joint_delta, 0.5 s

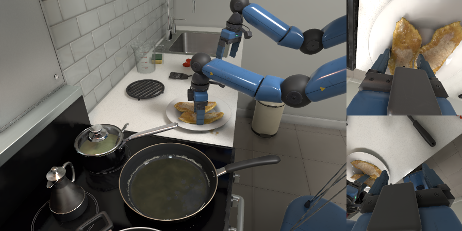R joints -12 51 69 0 -111 27, 696 -81 168, 14 3 -99, -25 -96 -6, 94. L joints 0 43 57 0 -100 35, 674 213 25, 0 0 -100, 57 -82 0, 76. Torso joints 718. Camera 319 929 585, 45 -68 -58, -84 -54 -2

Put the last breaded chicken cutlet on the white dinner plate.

R500500501500499500500 L500502520500478505518
